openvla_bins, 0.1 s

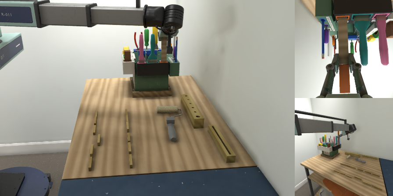R 74 -266 1263, -9 11 99, -99 5 -10, 23. Base. Camera 560, 0 -91 -41

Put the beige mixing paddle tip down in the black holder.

128 130 129 128 128 128 4 128 128 128
